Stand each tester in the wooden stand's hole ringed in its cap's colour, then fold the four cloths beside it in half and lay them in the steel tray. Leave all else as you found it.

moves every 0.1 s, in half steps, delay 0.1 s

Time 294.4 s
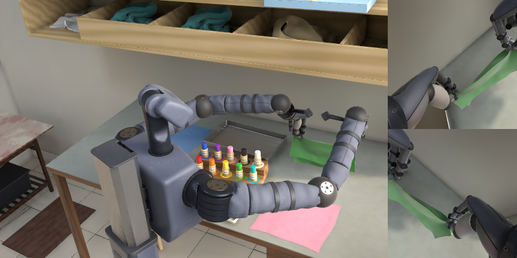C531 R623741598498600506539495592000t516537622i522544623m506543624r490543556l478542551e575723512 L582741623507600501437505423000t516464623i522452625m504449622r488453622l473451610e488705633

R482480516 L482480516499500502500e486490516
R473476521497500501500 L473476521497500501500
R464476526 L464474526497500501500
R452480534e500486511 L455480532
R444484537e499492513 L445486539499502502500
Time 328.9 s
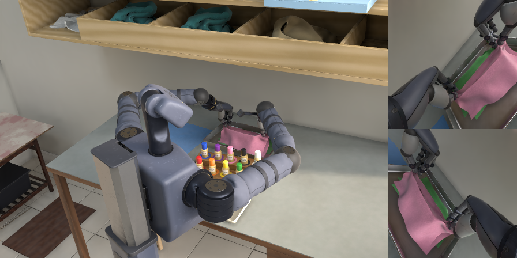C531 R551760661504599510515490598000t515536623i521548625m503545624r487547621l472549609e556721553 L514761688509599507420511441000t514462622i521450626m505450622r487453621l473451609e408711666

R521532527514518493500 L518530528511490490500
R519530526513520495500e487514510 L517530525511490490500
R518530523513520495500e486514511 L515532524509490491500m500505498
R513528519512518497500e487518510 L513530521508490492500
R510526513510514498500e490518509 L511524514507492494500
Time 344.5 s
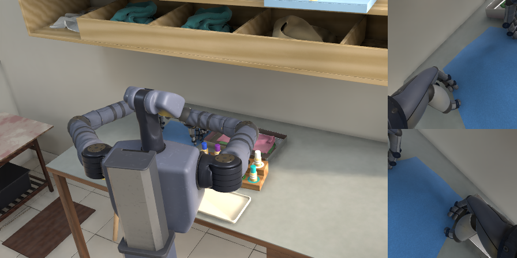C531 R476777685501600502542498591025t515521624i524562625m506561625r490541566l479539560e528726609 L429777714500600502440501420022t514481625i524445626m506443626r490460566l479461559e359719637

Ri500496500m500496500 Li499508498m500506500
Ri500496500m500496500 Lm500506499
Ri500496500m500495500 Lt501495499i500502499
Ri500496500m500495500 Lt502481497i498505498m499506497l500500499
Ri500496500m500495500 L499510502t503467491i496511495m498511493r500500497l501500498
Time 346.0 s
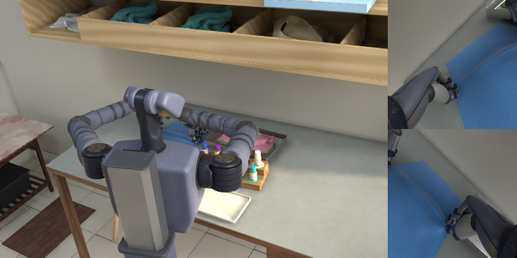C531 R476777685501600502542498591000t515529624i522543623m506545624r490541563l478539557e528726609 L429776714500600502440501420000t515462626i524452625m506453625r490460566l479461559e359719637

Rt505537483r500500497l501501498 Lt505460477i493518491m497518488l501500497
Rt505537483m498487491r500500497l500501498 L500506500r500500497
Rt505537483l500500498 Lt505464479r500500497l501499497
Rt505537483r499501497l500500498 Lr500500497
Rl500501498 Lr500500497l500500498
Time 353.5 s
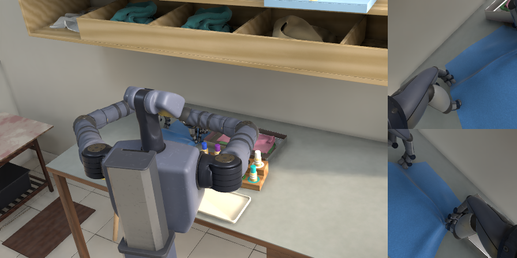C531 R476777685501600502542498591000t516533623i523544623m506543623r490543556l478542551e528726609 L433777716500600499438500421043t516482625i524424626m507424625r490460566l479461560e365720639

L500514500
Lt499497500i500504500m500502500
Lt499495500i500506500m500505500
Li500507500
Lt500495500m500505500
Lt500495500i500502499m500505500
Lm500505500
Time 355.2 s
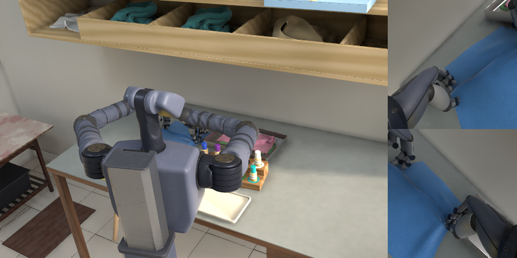C531 R476777685501600502542498591000t516533623i523544623m506543623r490543556l478542551e528726609 L433777716500600499438499421024t515474624i524428625m506443625r490460566l479461560e365720639

Lm500505500
Lm500505500
Lt501487497i499506499m500505497r500500499l500500499
L496514498t503472490i499513497m499511493r500500497l500500497
Lt505460483i498520495m498515490l501500497
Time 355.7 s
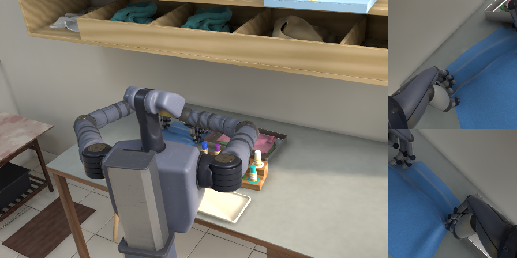C531 R476777685501600502542498591000t516533623i523544623m506543623r490543556l478542551e528726609 L433777716500600499438499421020t515473624i524428625m506448625r490460566l479461559e365720639

Lt504471486r500500497
Lm498514493r500500497l501499498
L497510501t501479489i499509497m498515492l501500498
Lt501478489i499511497m498516492r500500497l500500498
L498512499t501478488r500500497l500500498
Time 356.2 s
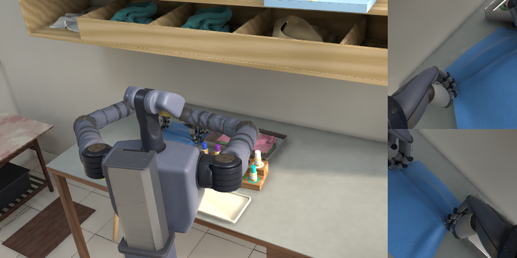C531 R476777685501600502542498591000t516533623i523544623m506543623r490543556l478542551e528726609 L433777716500600499438499421000t519454619i523441622m506452623r490460561l479460555e365721639

Lt501477487i498512496m498516491l500500498
Lt500476487i498513496m498515492r500499498l500499498
Ll500499498
Li499514495
Lt500475486i498515494r499499499l500499499
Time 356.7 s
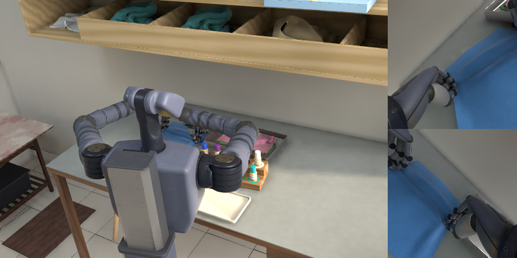C531 R476777685501600502542498591000t516533623i523544623m506543623r490543556l478542551e528726609 L433777716500600499438500421000t521453620i523440624m505461621r491460558l479459552e365721639

Ll500499499
L500512500r500499499
R499500502 L499510502r500499499
R499494502 L499504502r500498499
R501488503 L497496501
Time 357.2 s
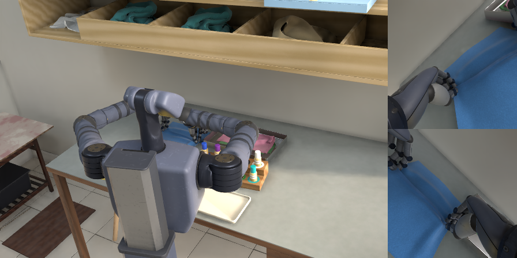C531 R476776685501600502542498591000t516533623i523544623m506542623r490543556l478542551e528726609 L433777716500600499438499421000t521452620i522440624m505461621r490458556l478458551e365721639

R501480503 L499486502
R500474500 L500476500i498517494m499504497
R499472497 L501470498
R500472500 L500470500t500478487m500499501
R500474500 L500474500i498519493
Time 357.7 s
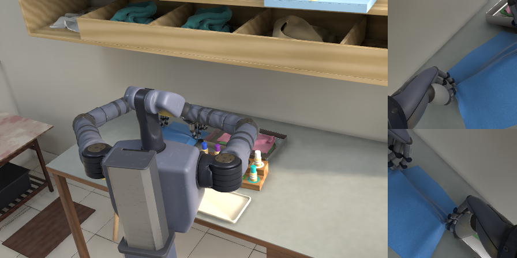C531 R476770685501600502542498591000t516533623i523544624m506542623r490543556l478542551e529723609 L433772716500600499438499421000t519449619i522438625m504469615r490457556l478458551e364719639

R500480500 L500482500
R500486500 L500488500
R500492500 L500490500
R500496500
hold
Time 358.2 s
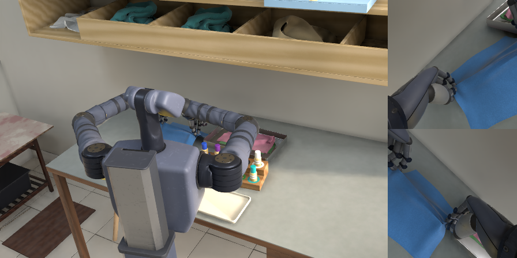C531 R476766685501600502542498591000t516533623i523544624m506542623r490543556l478542551e529721610 L433768716500600499438499421000t519448619i522437625m504468616r490457556l478458551e364717639

hold
R500496500 L500496500
R502492501 L500490500
R503486503500498500500 L499482497503502499500
R504478506 L497476497
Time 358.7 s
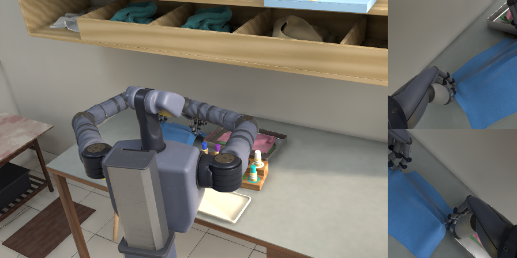C531 R477765686501600502542498591000t516533623i523544624m506542623r490543556l478542551e529720610 L433766716500600499438499421000t519448619i522437625m504468616r490457556l478458551e364716639

R503468508 L495468496
R503462508501498498500e499472502 L495460496503502499500
R505454509 L497452497e490476498
R505446509501498498500 L497444497503502499500
R504440511503496499500 L497436497503502499500
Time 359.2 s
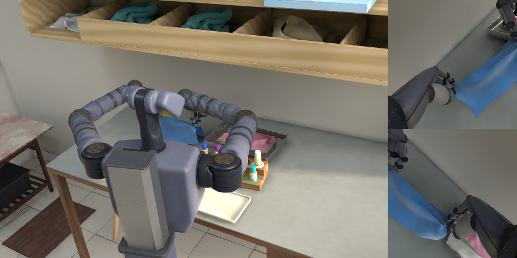C531 R478754688502600503540497592000t516533623i523544624m506542623r490543556l478542551e528714610 L432755715501600501437501422000t519448619i522437625m504468616r490457556l478458551e362713638

R507438510 L499434497503502497500
R516436507501498498500 L508432497503502497500
R525440502503498497500 L520440494503502499500
R544458495 L542456490505502498500
R559478489503502497500 L558478487505502498500e525486509
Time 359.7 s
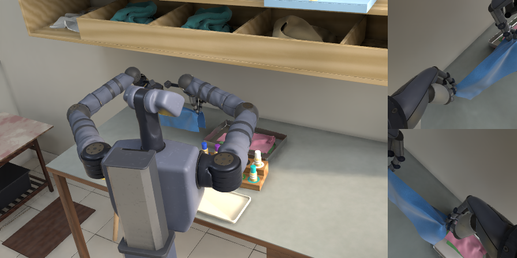C531 R482738690503600505538494592000t516533623i523544624m506542623r490543556l478542551e529706610 L435738714503600505436505424000t519448619i522437625m504468616r490457556l478458551e362706638

R567492486503502497500 L566492485503502497500e530488511
R566498484 L567498486503502497500e531490509
R565500481503502499500 L566500485e536498512
R565500481503502497500 L566500484503500497500e538500513
R565498483503502497500 L568502484503502497500e539496511
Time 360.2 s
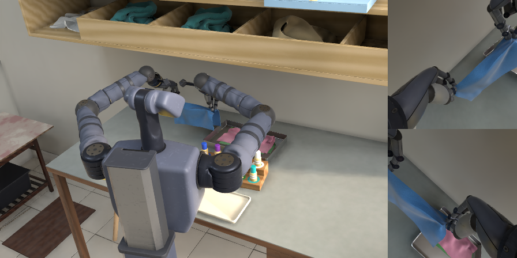C531 R500736686505600508539491591000t516533623i523544624m506542623r490543556l478542551e543706604 L453736710505600508434509425000t519448619i522437625m504468616r490457556l478458551e370704641

R565500483503502497500 L568500484503502497500
R565500481 L566500485503502497500
R565500481503502499500e544500465 L566502485505502498500t501479487
R565500483503502497500e543496462 L567500486505502498500
R566498484503502497500 L568500484503502497500
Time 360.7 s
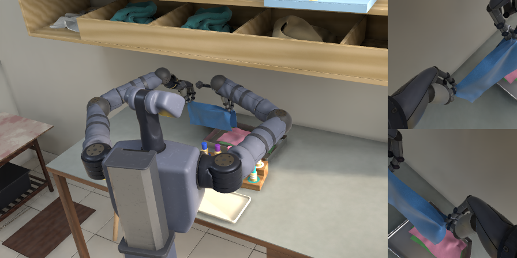C531 R519736681507599511541487590000t516533623i523544623m506542623r490543556l478542551e557708594 L472737707507599512433513427000t519448619i523437625m504468616r490457556l478458551e382703643

R567498482503502497500 L566500484503502497500
R565500481503502497500 L566500485503500497500
R565500483 L566498485503500497500e550492500
R565500483503500499500 L566500484503502497500e551492499
R565500481503502497500 L566500485503502497500
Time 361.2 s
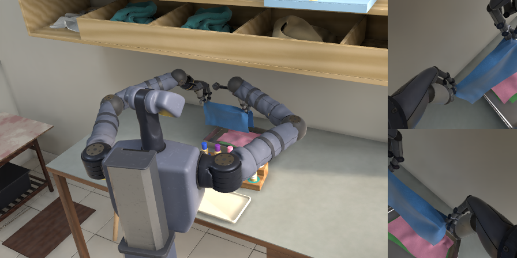C531 R537736677510599514541483589000t516533623i523544623m506542623r490543556l478542551e567709584 L491737703510598514433517428000t519448619i523437625m504468616r490457556l478458551e395702644

R565500483503502497500 L566502485503502497500
R559498485503502497500 L563500486505502498500
R555498485503502497500 L556500488505502498500
R548500486 L549500489
R540500489503500499500e513496475 L541500492501500498500
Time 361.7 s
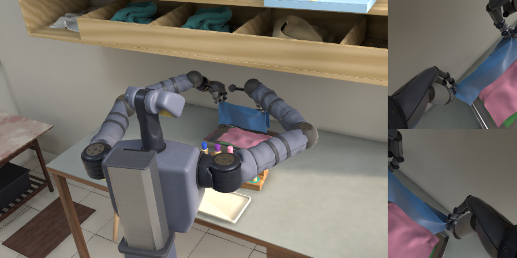C531 R554736672512598517542479588000t516533623i523544623m506542623r490543556l478542551e575711573 L508737699512598518432521430000t519448619i523437625m504468616r490457556l478458551e410703643

R532500492 L532500492501500498500
R523498493 L525500494503500499500
R515498496501502498500 L517498497
R510500498 L509500500501500498500
L503500499
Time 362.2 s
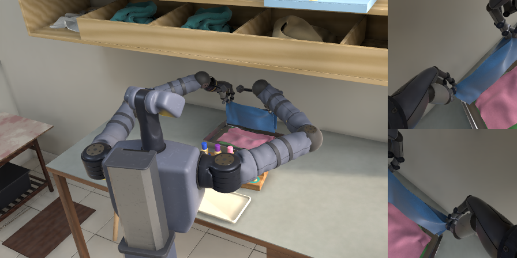C531 R561736671513597518543478588000t516533623i523544623m506542623r490543556l478542551e577711568 L515737698512597519432522430000t519448619i523437625m504468616r490457556l478458551e418703641

hold
hold
hold
hold
hold
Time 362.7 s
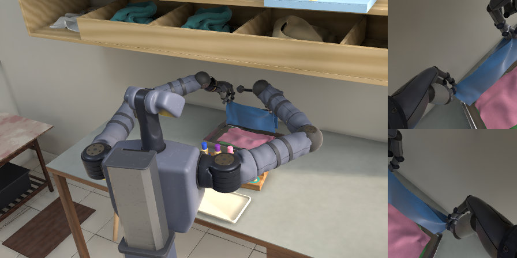C531 R561736671514597518543478588000t516533623i523544623m506542623r490543556l478542551e578711568 L515737698513597519432522430000t519448619i523437625m504468616r490457556l478458551e418703641

hold
hold
R501498498
hold
hold
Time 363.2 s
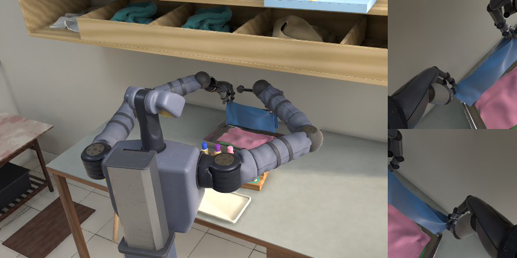C531 R561736670514597518543478588000t516533623i523544623m506542623r490543556l478542551e578711568 L515737698513597519432522430000t519448619i523437625m504468616r490457556l478458551e418703641

hold
hold
hold
hold
hold
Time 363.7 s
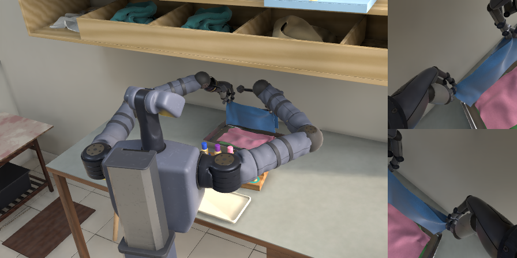C531 R561736670514597518543478588000t516533623i523544623m506542623r490543556l478542551e578711568 L515737698513597519432522430000t519448619i523437625m504468616r490457556l478458551e418703641

hold
hold
hold
hold
R498504499 L500504500
R496510500 L498510499e497498501
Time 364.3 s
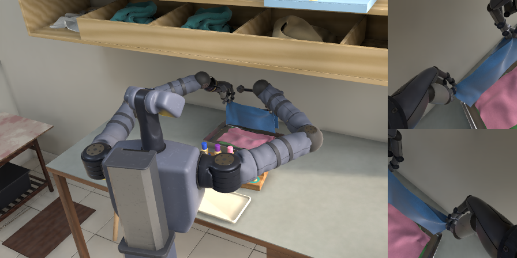C531 R561736670514597518543478588000t516533623i523544623m506542623r490543556l478542551e578711568 L515737698513597519432522430000t519448619i523437625m504468616r490457556l478458551e418703641

R496520500 L496520500
R494528499 L492528499
R491538496 L489536495
R486542492499500502500 L486540492499502502500
R483540484498500504500 L482540486497500503500
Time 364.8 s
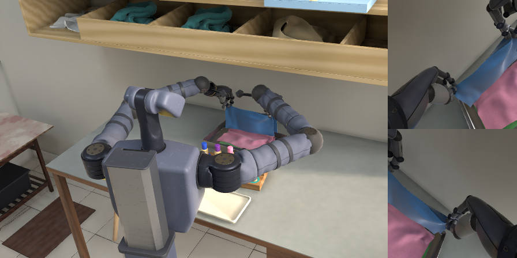C531 R560742670514597518543478588000t516533623i523544623m506542623r490543556l478542551e578713567 L514743697513597519432522430000t519448619i523437625m504468616r490457556l478458551e416706642

R482536477496500505500 L482536477494500504500
R480532471491500505500 L480530471493500506500
R478528471490500507500 L478526471490500507500
R477528468490500507500 L476526470490500507500e479498504
R477526468490500507500 L477524468490500507500
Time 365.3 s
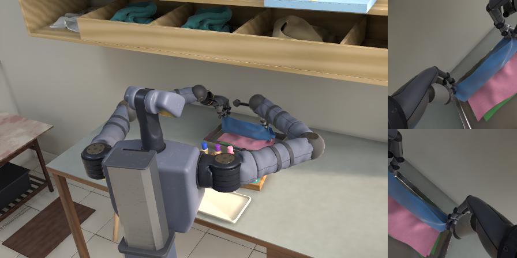C531 R555752664509599513544485589000t516533623i523544623m506542623r490543556l478542551e579717565 L509753691509599513431516429000t519448619i523437625m504468616r490457556l478458551e410709644

R477524468490500509500 L477524468490500509500
R479526469488500508500 L477526468488500508500
R480530471488500508500 L479528469488500508500
R477532472490500509500 L479528473490500509500
R479532473490500509500e503500493 L481528474490500509500
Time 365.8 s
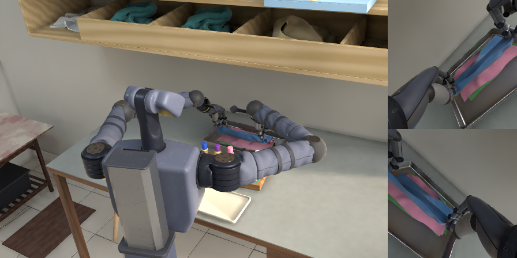C531 R548760654502600503544497590000t516533623i523544624m506542623r490543556l478542551e580719562 L502760682502600503430504428000t519448619i523437625m504468616r490457556l478458551e405710644

R481532474489500506500 L482530472488500508500
R486528478491500505500 L484528477490500507500
R488526484493500506500 L488524484494500504500
R491518490496500505500 L491518490497500503500m500501499
R494510493 L495510496497500503500
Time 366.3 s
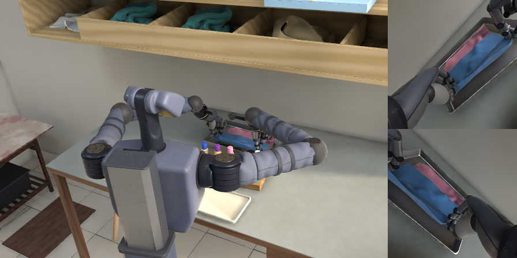C531 R543768648496600494545507589000t516533623i523544624m506543623r490543556l478542551e580720561 L498768675496600495430493429000t519448619i523437625m504468616r490457556l478458551e403713645

L497504497
hold
hold
hold
Rt504533484i495488493m498490492r500500501 Lt500483489i498518493m500497501r500500501l500500501
Rt501519494i499500499m500502498r500499502l501499503 Lt498499499i500510497m502486506r500501502
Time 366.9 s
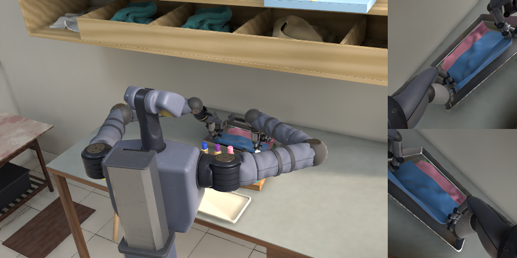C531 R543770647495600493544508589000t516533623i523544624m506543623r490543556l478542551e580720561 L497770674495600493430491429000t519448619i523437625m504469616r490457556l478458551e403714645

Rt500501500i501515502m501517502r500499505l501497505 Lt497517504i501501499m503477508r500502505l501502504
Rt499494501i501517502m500518501r500498505l500498504 Lt496524505i501498500m503474508r500502508l501503507
Rt498490502i501518501m500520502 Lt496525505i500497500m501482504
Rt499492501i500510500m500511501r500500502l500500502 Lt497515503m500486503r500501505
Ri499504499m500504501r500500502 Lt499504501r500500502l500500502
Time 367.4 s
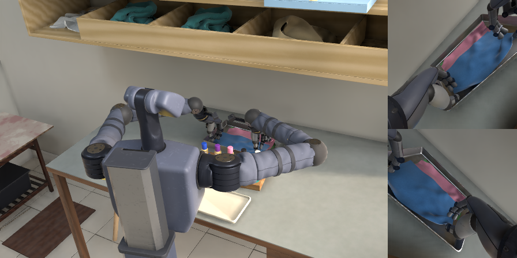C531 R543770647495600493544508589020t515529624i525564626m506564625r490541562l478539556e580720561 L497770674495600493430491429018t515471624i524435625m507441624r490459564l479461558e403714645

Ri499500500r500500502 L500500500
Rr500500502l501500502 Lr500500501
Ri500499500r500500502 Lm500499500
hold
Rr500499501l500500501
Rt500501500r500499501
R500498500 L500498500t501500499
R500494500 L500494500e497490501
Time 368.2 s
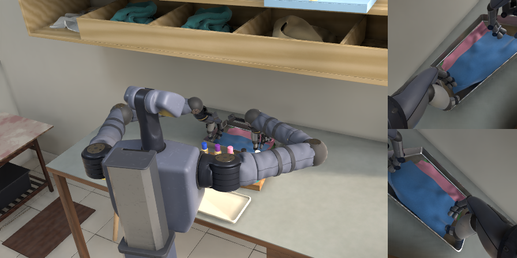C531 R543770647495600493544508589022t515528624i524565625m506566625r490540566l479539559e580720561 L497769674495600493430491429022t515472625i524435625m506435625r490460566l479461559e403714645

R498486499 L500486500
R499478497 L498478499
R499470497 L499470497t500500501
R499460497 L499460497
R496452498 L497452501
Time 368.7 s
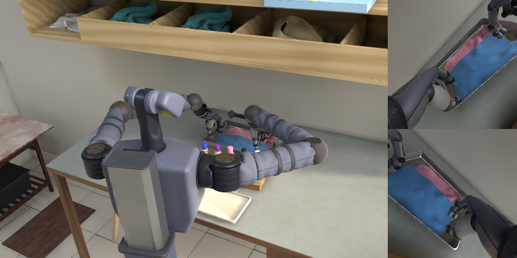C531 R543764646495600493544508589022t515529624i524565625m506566625r490540566l479539560e580719561 L497764674495600493430491429022t515472624i524435625m506435625r490460566l479461559e403711645

R494444499 L495446502
R489442500501500498500 L493442506503498499500
R487440501504504495500 L491440509506496496500e490466498
R485446500506504496500e494474513 L489444510507496494500e486468498
R485450500506504496500 L488452512506496496500e486476498
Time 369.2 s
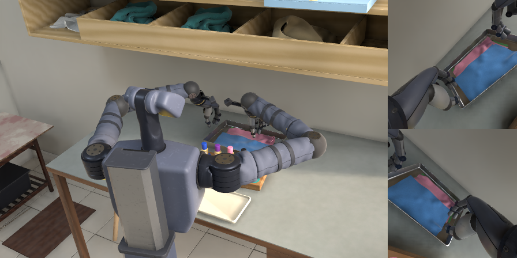C531 R540748646497600496546505589022t515529624i524565625m506566625r490540566l479539560e580714563 L495749676497600496432495427022t515472625i524435625m506435625r490460566l479461559e401703644

R487458501504504495500 L491460511506496496500e492480499
R490470502503504497500 L494470508503496497500
R493478501503502497500 L495478506503498499500
R496484500 L496486505
R497492501 L499492502501500498500
